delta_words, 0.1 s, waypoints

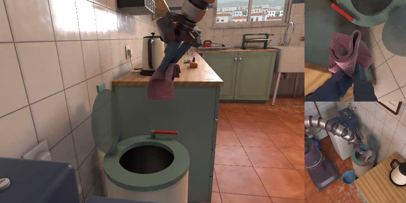R 47 114 801, -39 83 40, -78 -7 -62, 7. Camera 1048, -1 31 95, 100 3 0

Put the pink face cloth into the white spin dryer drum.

R left 42 down 43 near 75 tipaway 1 ccw 9 tipright 2 close 7
